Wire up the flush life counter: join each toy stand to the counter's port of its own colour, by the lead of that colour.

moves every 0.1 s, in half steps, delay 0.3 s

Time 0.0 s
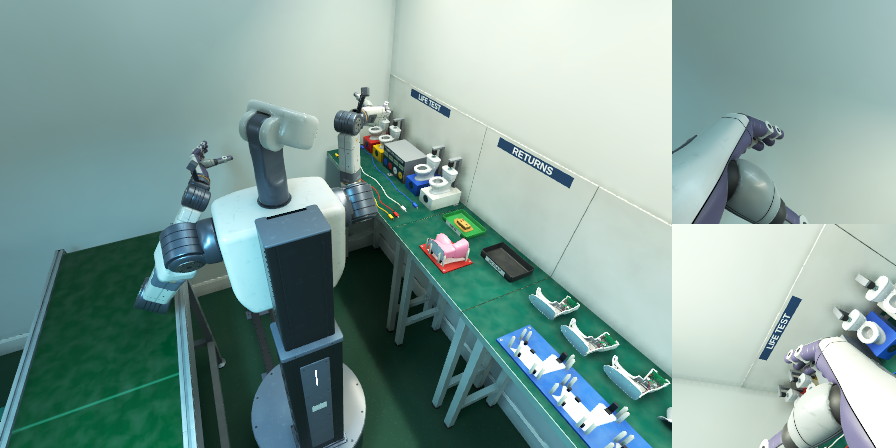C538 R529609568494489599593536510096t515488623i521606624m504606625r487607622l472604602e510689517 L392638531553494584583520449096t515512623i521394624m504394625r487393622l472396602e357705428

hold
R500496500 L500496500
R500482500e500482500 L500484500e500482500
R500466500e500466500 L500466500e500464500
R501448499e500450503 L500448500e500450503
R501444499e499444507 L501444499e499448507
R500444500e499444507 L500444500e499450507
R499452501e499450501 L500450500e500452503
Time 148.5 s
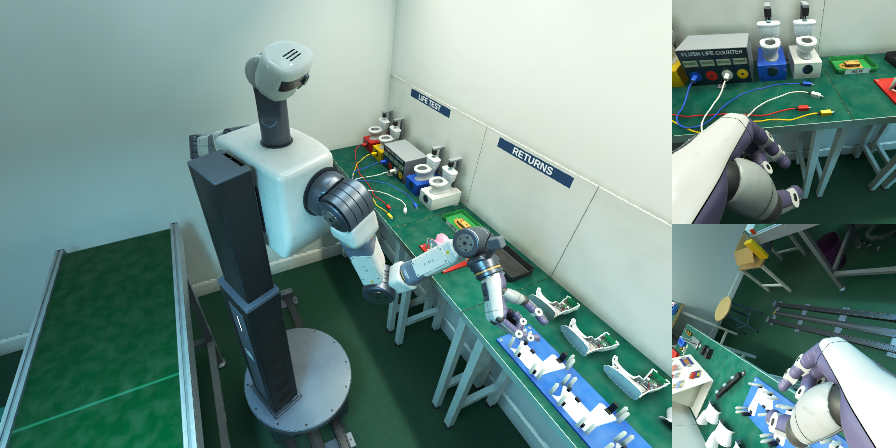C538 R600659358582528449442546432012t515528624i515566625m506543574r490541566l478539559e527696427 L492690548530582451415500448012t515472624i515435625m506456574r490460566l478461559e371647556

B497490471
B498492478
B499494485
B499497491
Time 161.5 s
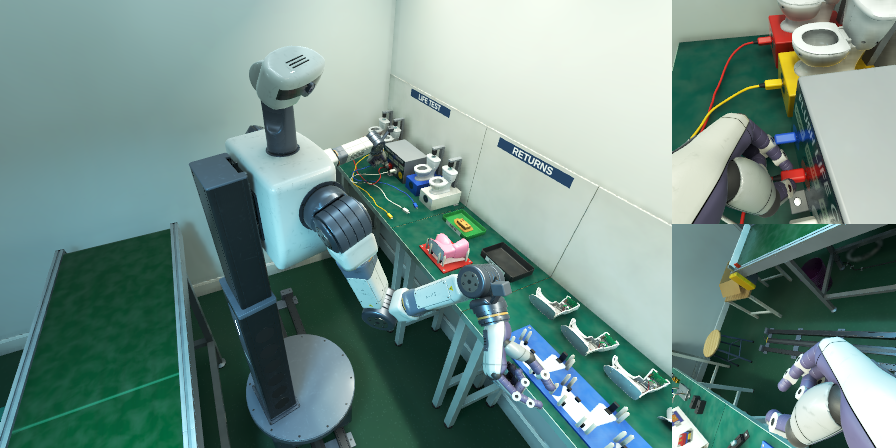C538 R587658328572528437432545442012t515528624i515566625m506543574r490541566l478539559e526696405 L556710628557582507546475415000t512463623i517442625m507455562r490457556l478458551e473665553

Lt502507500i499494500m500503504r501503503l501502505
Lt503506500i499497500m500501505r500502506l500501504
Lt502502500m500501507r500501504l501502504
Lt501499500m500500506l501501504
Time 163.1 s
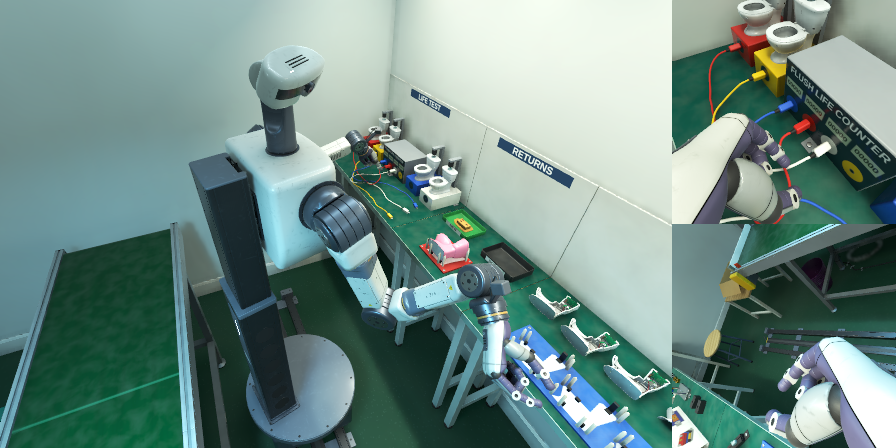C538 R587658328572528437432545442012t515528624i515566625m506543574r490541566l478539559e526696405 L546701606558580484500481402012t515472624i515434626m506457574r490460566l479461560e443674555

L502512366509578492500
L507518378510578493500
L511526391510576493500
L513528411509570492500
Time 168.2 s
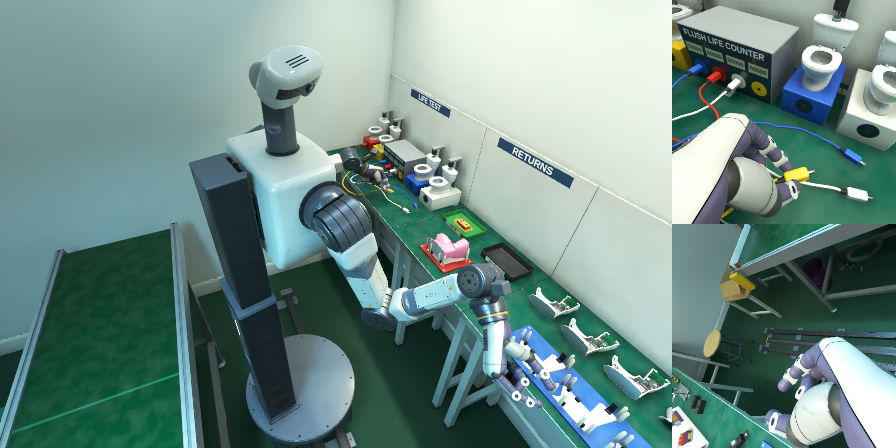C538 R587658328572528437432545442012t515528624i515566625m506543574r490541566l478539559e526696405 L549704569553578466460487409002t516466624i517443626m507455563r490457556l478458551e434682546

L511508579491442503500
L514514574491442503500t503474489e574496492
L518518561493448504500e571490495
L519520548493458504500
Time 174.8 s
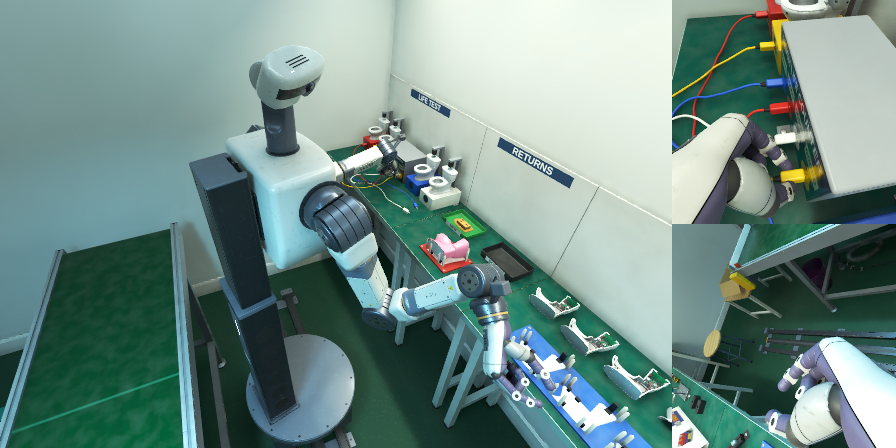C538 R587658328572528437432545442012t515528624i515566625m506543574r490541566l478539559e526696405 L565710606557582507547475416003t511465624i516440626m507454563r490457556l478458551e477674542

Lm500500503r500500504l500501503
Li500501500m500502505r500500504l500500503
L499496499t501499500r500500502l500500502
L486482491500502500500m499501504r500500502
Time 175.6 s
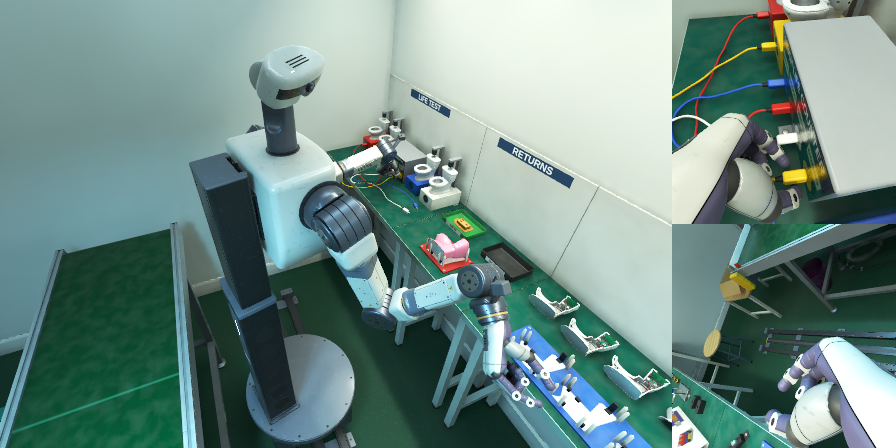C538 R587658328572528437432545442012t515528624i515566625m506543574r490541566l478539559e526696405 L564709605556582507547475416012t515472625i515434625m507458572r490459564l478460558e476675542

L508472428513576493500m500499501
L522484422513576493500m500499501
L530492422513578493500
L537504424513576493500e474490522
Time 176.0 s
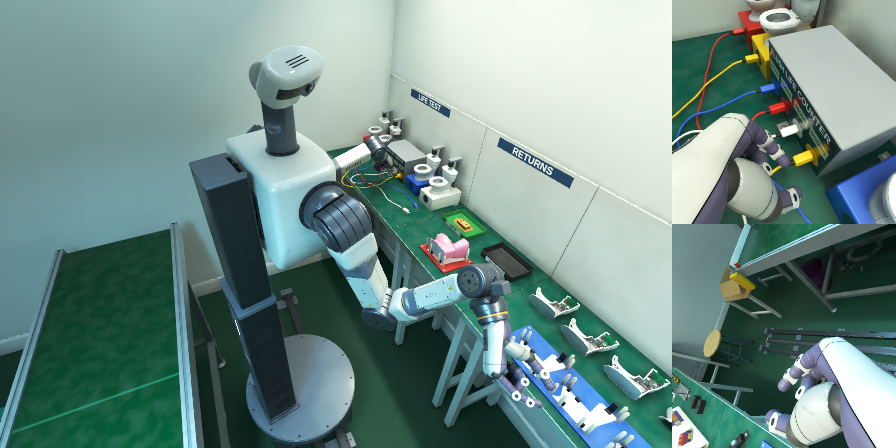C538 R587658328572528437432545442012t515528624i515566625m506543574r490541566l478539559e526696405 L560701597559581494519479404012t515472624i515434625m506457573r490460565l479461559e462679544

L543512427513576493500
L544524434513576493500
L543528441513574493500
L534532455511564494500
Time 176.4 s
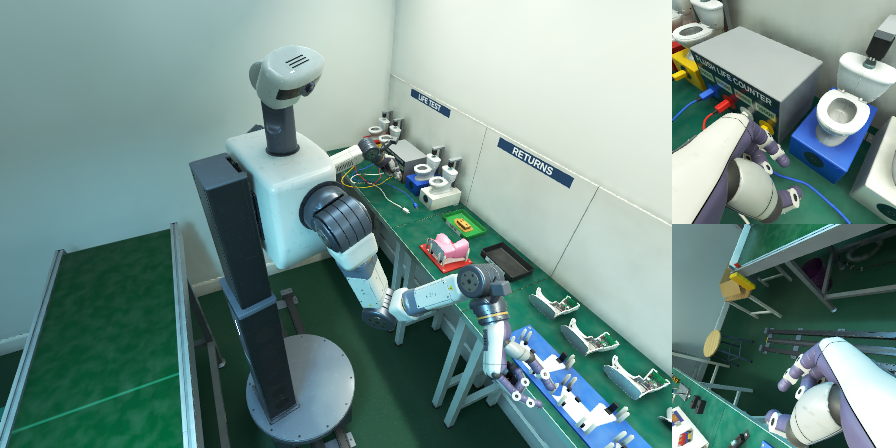C538 R587658328572528437432545442012t515528624i515566625m506543574r490541566l478539559e526696405 L565699581553580472469488406012t515472624i515434625m506457574r490460566l479461559e455679547

L529528469509550494500
L520524480504530496500
L513520485
L506512492
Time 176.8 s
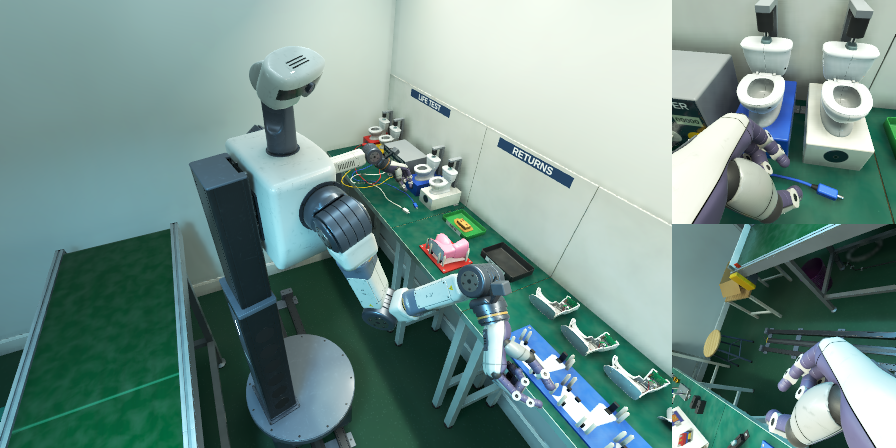C538 R587658328572528437432545442012t515528624i515566625m506543574r490541566l478539559e526696405 L573704568539581457428497430012t515472624i515434625m506457574r490460566l479461559e457676551

L503506497500500500500
L501502501
hold
hold
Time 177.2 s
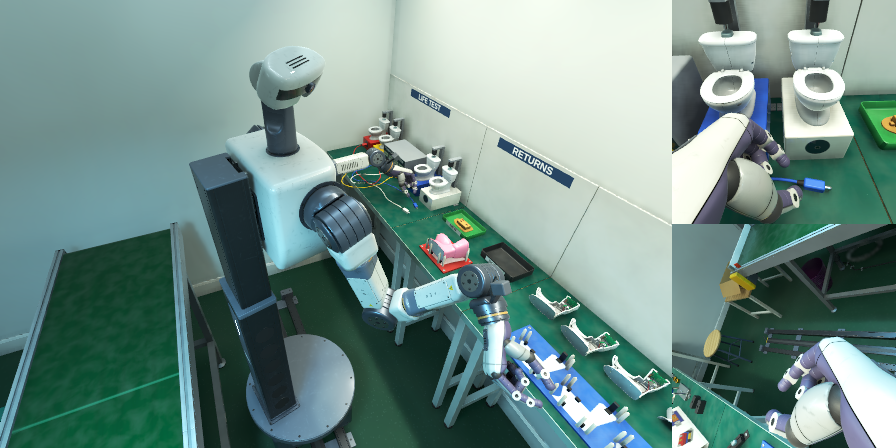C538 R587658328572528437432545442012t515528624i515566625m506543574r490541566l478539559e526696405 L575708565534582453420500440012t515472624i515434625m506457574r490460566l479461559e460675550

L510502485
L519506470
L521522465
L517536475503502500500
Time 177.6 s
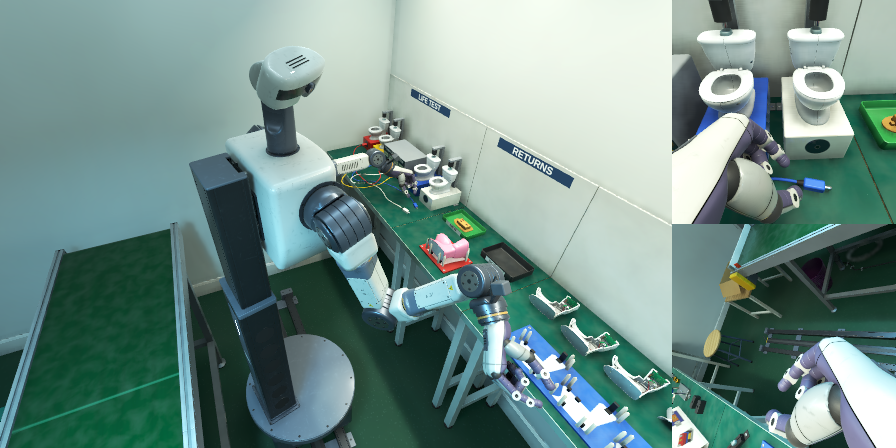C538 R587658328572528437432545442012t515528624i515566625m506543574r490541566l478539559e526696405 L575709565534582453420500440012t515472624i515434625m506457574r490460566l479461559e460675550

L510542485
L504534493
L501522499
L499514499
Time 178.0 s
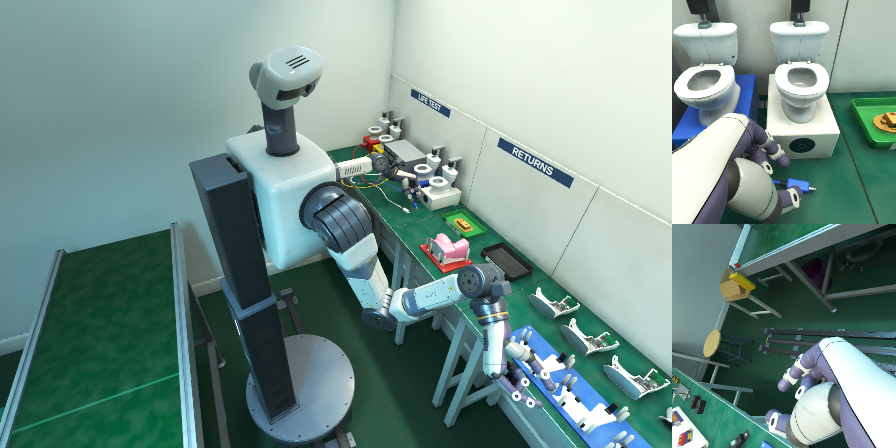C538 R587658328572528437432545442012t515528624i515566625m506543574r490541566l478539559e526696405 L579712559534582454419500441012t515472624i515434625m506457574r490460566l479461559e462677547

L500506500
hold
hold
Lt500495500i500504500
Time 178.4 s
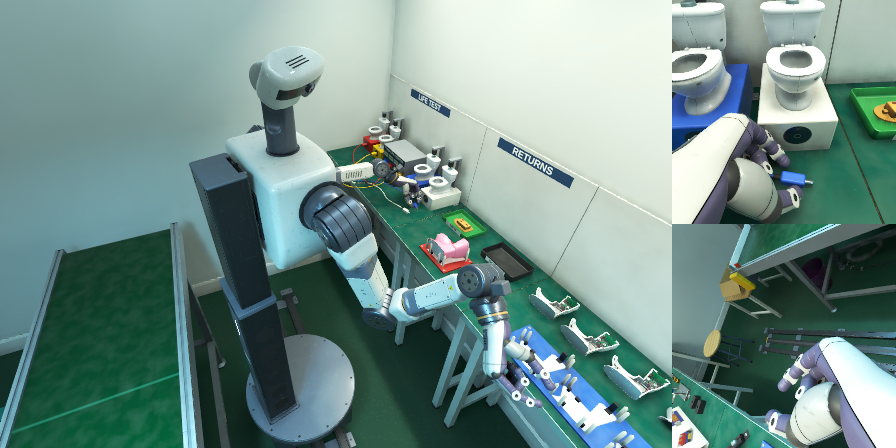C538 R587658328572528437432545442012t515528624i515566625m506543574r490541566l478539559e526696405 L579717559534582454419500441012t515472624i515434625m506457574r490460566l479461559e463678546

hold
Li500504500
Lt499495500i500504500
Lt499495500i500504500
Lt499494499i501505500
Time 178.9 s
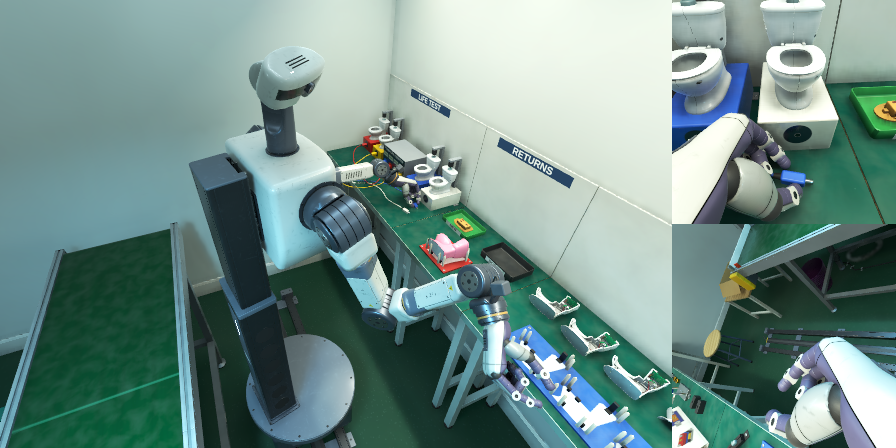C538 R587658328572528437432546442012t515528624i515566625m506543574r490541566l478539559e526696405 L579717559534582454419500441008t516469625i515437625m506457574r490460566l479461559e463678546

Lt500493498i501505499
Lt500484494i502514494m500500497r500499498l500500498
Lt501475489i504523489r500500497
Lt501478491i504521491m500500497r500500497l501500497
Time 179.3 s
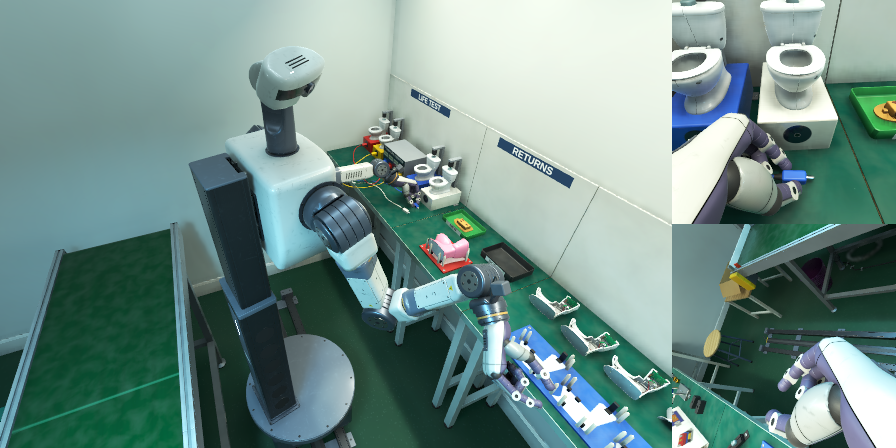C538 R587658328572528437432546442012t515528624i515566625m506543574r490541566l478539559e526696405 L579717558534582454419500441004t516467625i515440626m506456574r490460566l479461559e463678546

Lt500487495i502513495m500500497r500500497
Lt499491497i499510497m500500497r500500497l501499498
L497492500t500490497m500500497r500500497l500500498
L490478499m500500497r500500497l500500498
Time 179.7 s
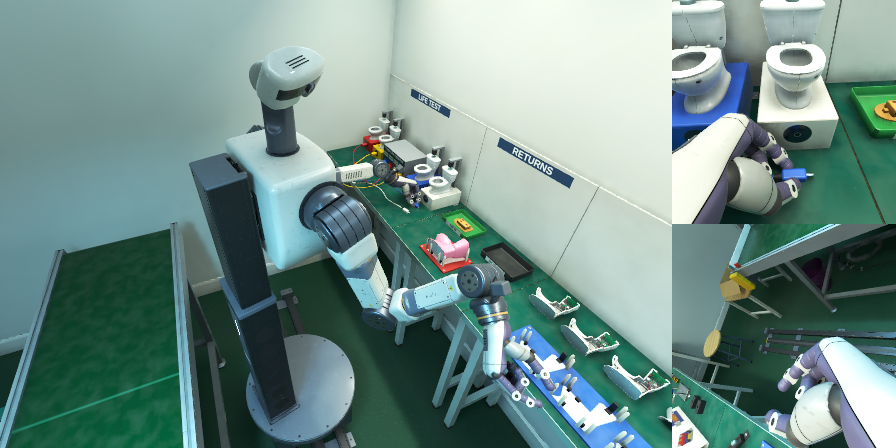C538 R587658328572528437432545442012t515528624i515566625m506543574r490541566l478539559e526696405 L579718559534582454419500441000t517464624i518441625m506456571r490460563l479460557e463678546

L483466500497492500500m500500497l500500498
L477462500496480501500m500500497r500499497l500499498
L475466503493464504500
L470468507490450504500m500499497l500499498
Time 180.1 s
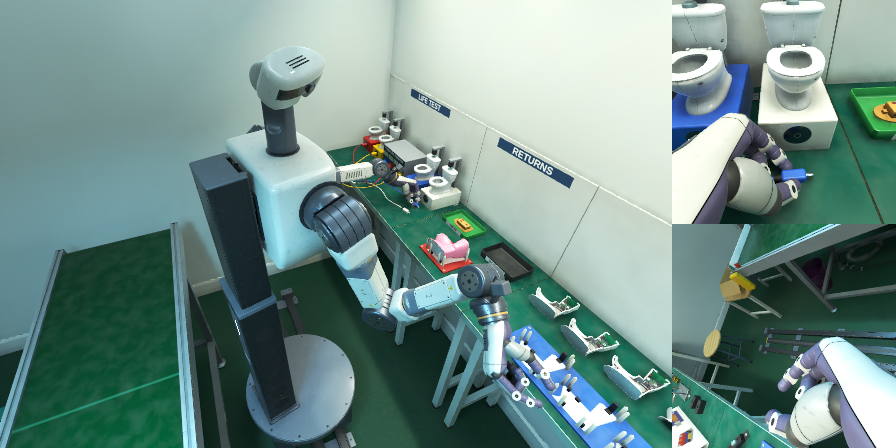C538 R587658328572528437432545442012t515528624i515566625m506543574r490541566l478539559e526696405 L579716559534582454419500441002t516465624i516441625m506456568r490460560l479460554e462678546

L467472512489444503500t501488496i502511496r499499499
L465476518489440503500t501485495i503514495l500499499
L464482524490440504500t501482493i503516493r500498499
L466488528489440506500t501480492i503518492e502520467
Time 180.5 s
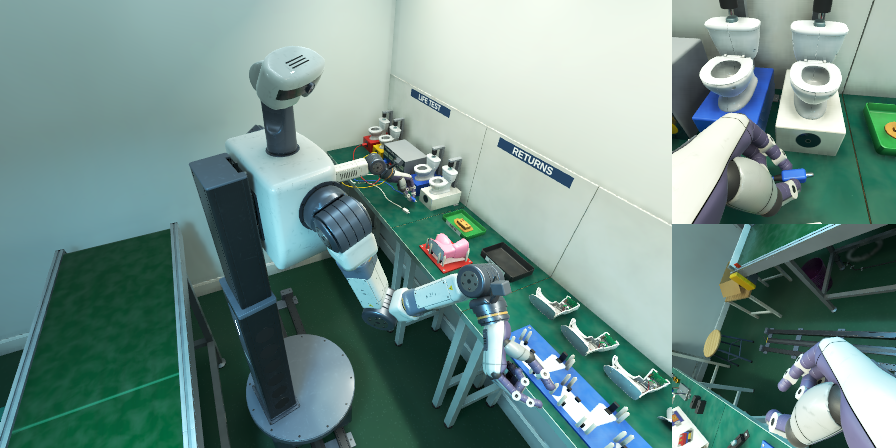C538 R587658328572528437432545442012t515528624i515566625m506543574r490541566l478539559e526696405 L574709559541581459433496425002t516465624i516441625m506456564r490459557l478459552e457681545

L470494532489440506500t502478491i503521491e510514470
L474496534489440506500t502476489i504523489
L479500535490440504500
L483504537490440504500t502476490
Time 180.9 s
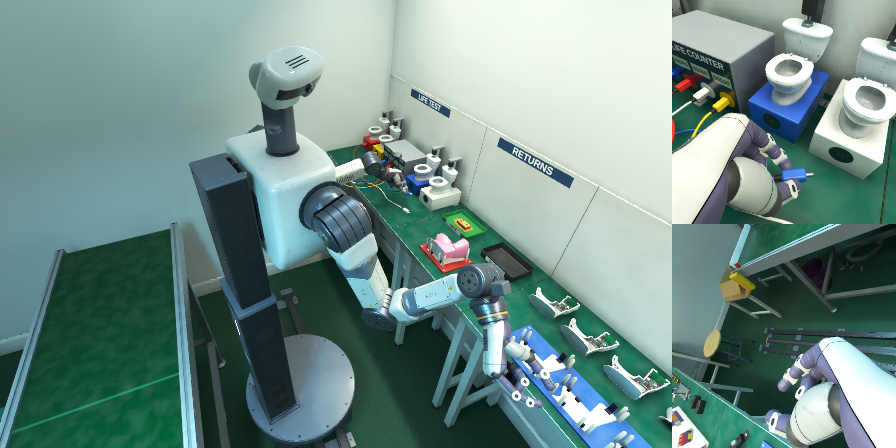C538 R587658328572528437432545442012t515528624i515566625m506543574r490541566l478539559e526696405 L568705564554579472468489406001t517464624i516441625m506455563r490457556l478458551e454686538

L490510535487440504500
L497514534487440504500e551488492
L503514528490446504500e545478512
L505514523493454504500t501479492i504519492e538474521
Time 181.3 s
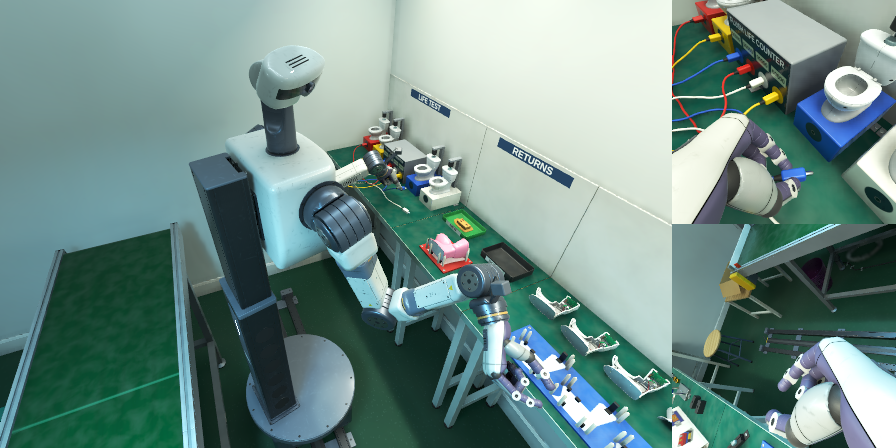C538 R587658328572528437432545442012t515528624i515566625m506543574r490541566l478539559e526696406 L563705572560579489507481402000t517464624i516442625m506455563r490457556l478458551e459688532

L508518517494468503500t499487496i502512496e532478516
L514520514497482503500t499490497i500509497
L514518511499494501500
L508510506
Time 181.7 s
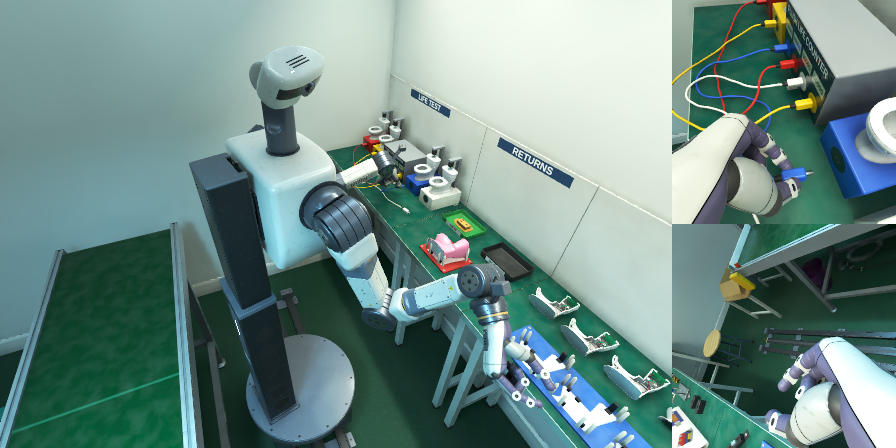C538 R587658328572528437432545442012t515528624i515566625m506543574r490541566l478539559e526696405 L563707578559581505542475413001t517464624i517442625m506455563r490457556l478458551e468685532

Lt501489497
hold
hold
L508498503500502500500e506492509
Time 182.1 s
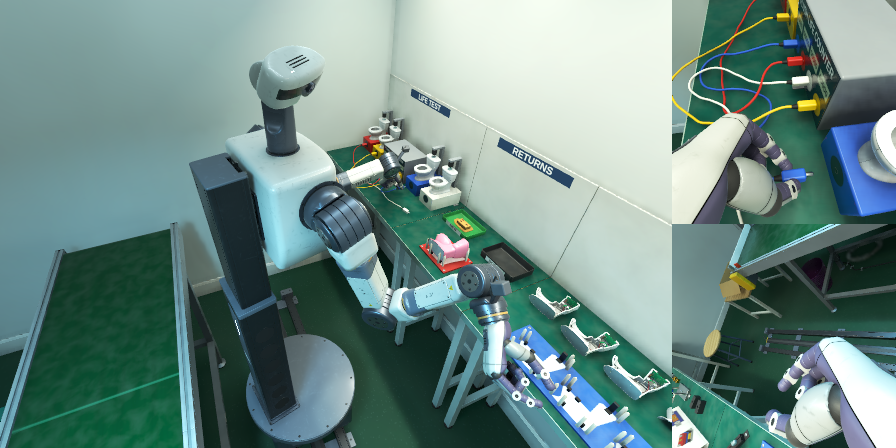C538 R587658328572528437432545442012t515528624i515566625m506543574r490541566l478539559e526696405 L565711581558581509549474417002t516465624i516441625m506455563r490457556l478458551e472683533

L520498506e514484514
L525496509500502503500e521478519
L524498510500502503500e521478519
L520498509
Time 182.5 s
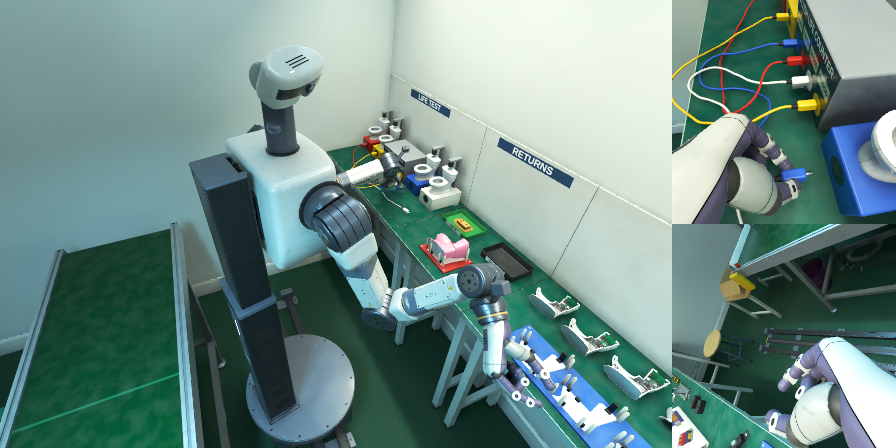C538 R587658328572528437432545442012t515528624i515566625m506543574r490541566l478539559e526696405 L566711581558581508549474417002t517465624i516441625m506455563r490457556l478458551e472683533

L516498507
L511498503
L508498503
L506500503
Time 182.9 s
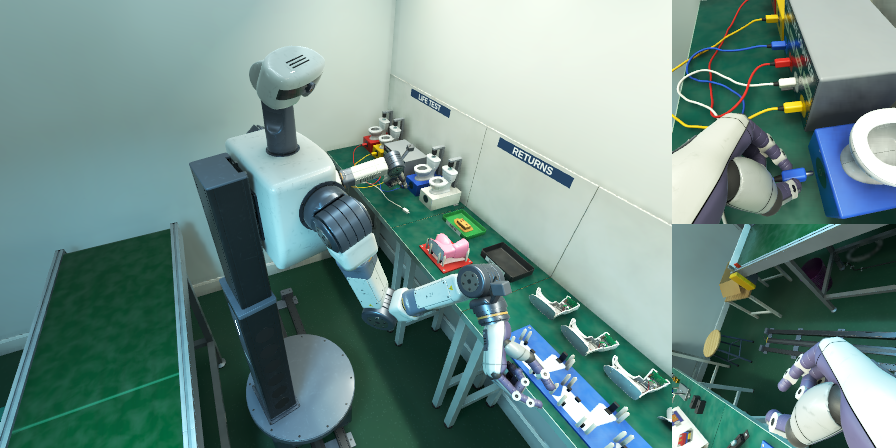C538 R587658328572528437432545442012t515528624i515566625m506543574r490541566l478539559e526696405 L570710582557582508548475416002t517465624i516441625m506455563r490457556l478458551e476679536

L506500503
L507500501500498500500
L508500500499496501500
L511500500499492501500t501487495i502512496
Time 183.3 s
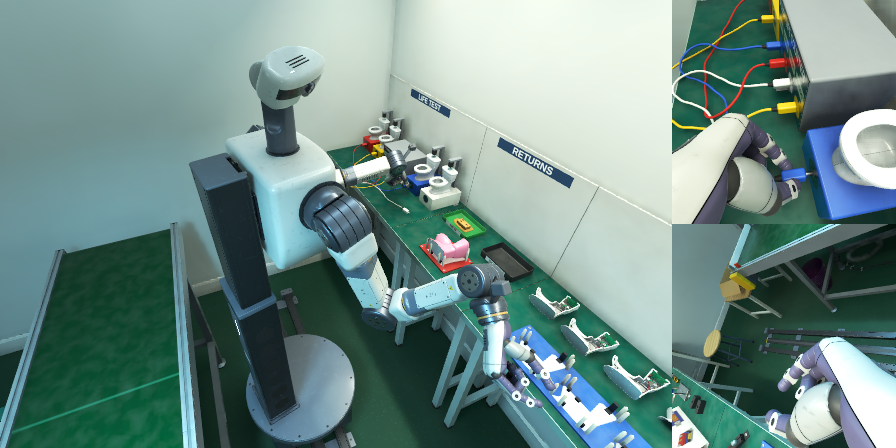C538 R587658328572528437432545442012t515528624i515566625m506543574r490541566l478539559e526696405 L572710583557582508548475416002t517465624i516441625m506455563r490457556l478458551e477678536

L511500500499492501500t502484494i502515494
L508500500500494503500t503482493i503518493
Lt504480492i504520491
Lt504478491i504523490
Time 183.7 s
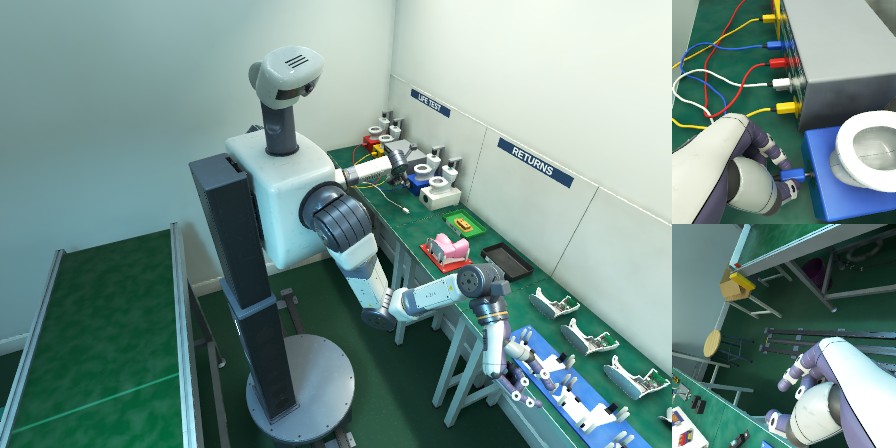C538 R587658328572528437432546442012t515528624i515566625m506543574r490541566l478539559e526696405 L573710583556582509550475417001t515464624i516441625m506455563r490457556l478458551e480677536

Lt505477490i504524489
hold
hold
L506500500500496500500t506471486i505530485
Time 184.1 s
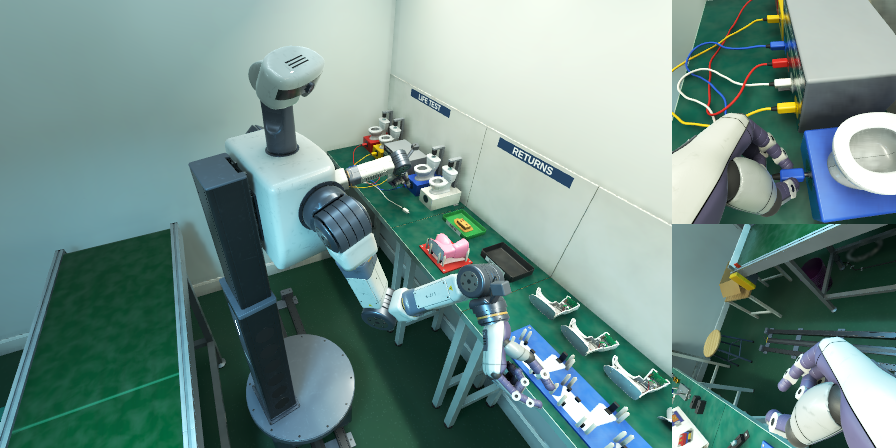C538 R587658328572528437432546442012t515528624i515566625m506543574r490541566l478539559e526696405 L573710583554583510553475419000t515463624i518441625m506455563r490457556l478458551e481676535

L508500500500492500500t506469484i505531483
L511500500499488501500t507468484i506532483
L513502499499488501500
L514502500499490501500
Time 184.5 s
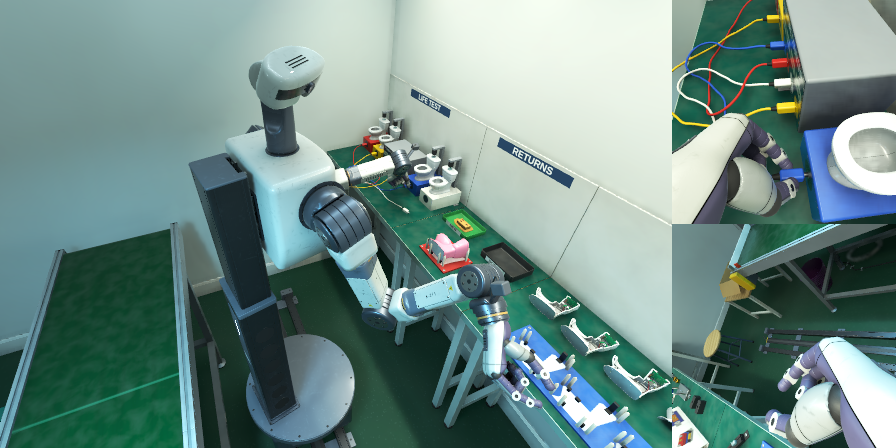C538 R587658328572528437432546442012t515528624i515566625m506543574r490541566l478539559e526696405 L573710583554583511553475419000t515463624i516441625m506455563r490457556l478458551e482676535

L516502502500490503500
L518502502500490503500
L520502500499488501500
L521502502499488501500
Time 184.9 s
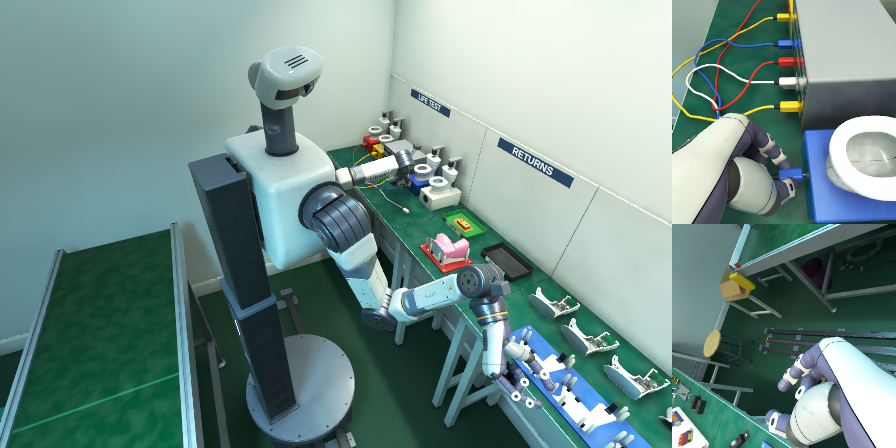C538 R587658328572528437432546442012t515528624i515566625m506543574r490541566l478539559e526696405 L574710583552584514560475424000t514462623i516441625m506455563r490457556l478458551e485674534

L523502503499490501500
Lt511470485
L517502500500498500500
hold
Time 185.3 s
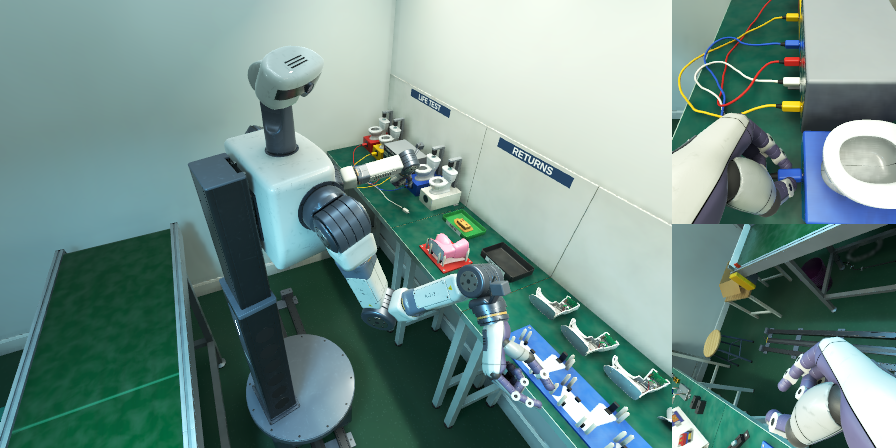C538 R587658328572528437432546442012t515528624i515566625m506543574r490541566l478539559e526696406 L575710583549585517566476429000t512461623i516440625m506455563r490457556l478458551e490671532

Lt514472486
hold
L510502501500506497500
L501502504500516494500
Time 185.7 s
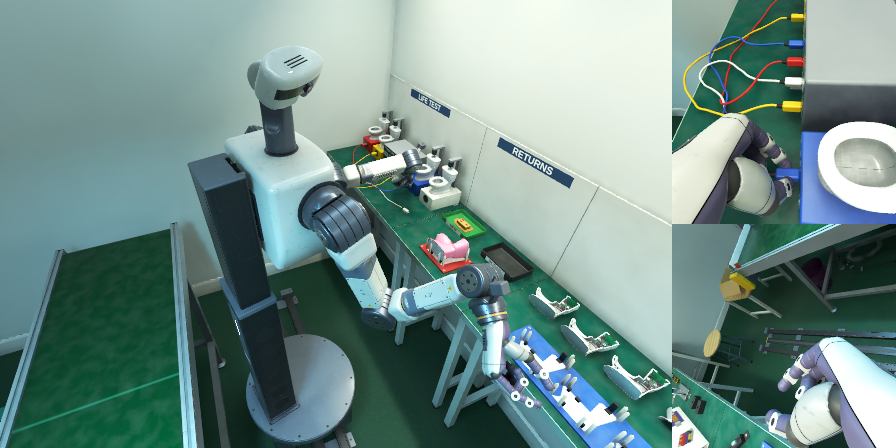C538 R586658328572528437432546442012t515528624i515566625m506543574r490541566l478539559e526696405 L576710583548586519569477431000t511460622i516440625m506455563r490457556l478458551e492669532

L494502506501522493500
L489502506501522493500t514471485
L490502504501516496500i507534481
hold
hold
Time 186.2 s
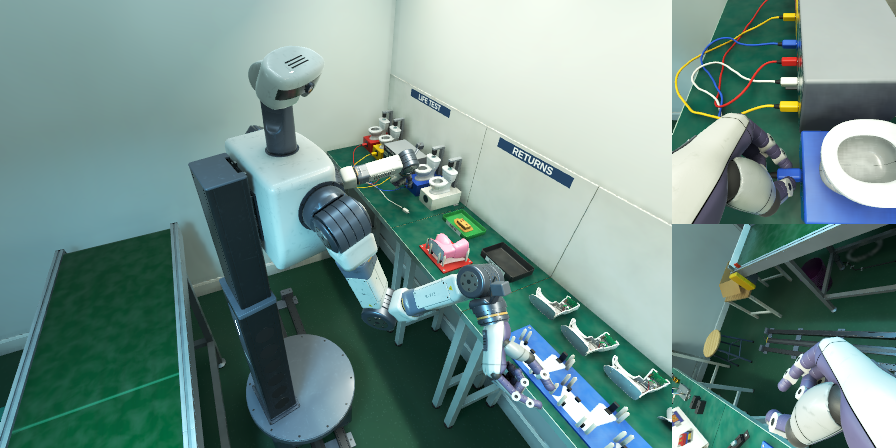C538 R587658328572528437432546442012t515528624i515566625m506543574r490541566l478539559e526696405 L575710584551585515562476426000t513461623i516440625m506455563r490457556l478458551e488672533

hold
Lt506483494i503517493
Lt500499500i501500500
Lt500502500i500498500
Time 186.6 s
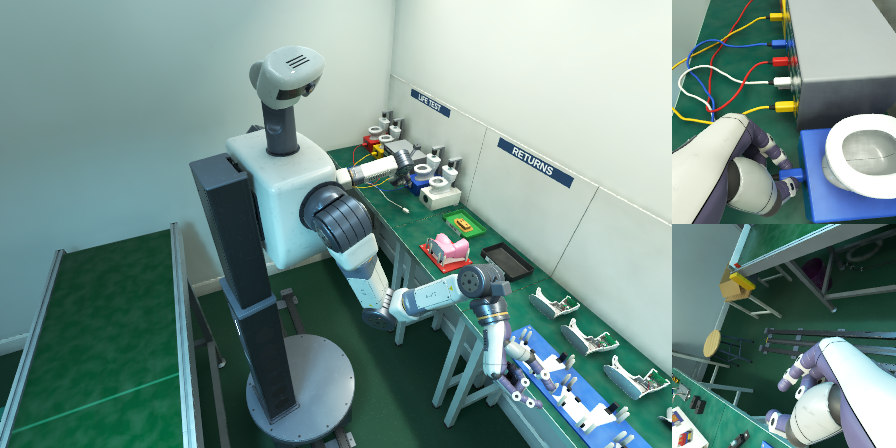C538 R587658328572528437432545442012t515528624i515566625m506543574r490541566l478539559e526696405 L575710583554583512556475421000t515463623i516441625m506455563r490457556l478458551e484675534

Lt500503500i499496500
Lt501507500i499494500m500500502r500501502l500501501
Lt501507500i499495500m500503504r500503503l501503503
Li499498500m500500505r500502506l500501504
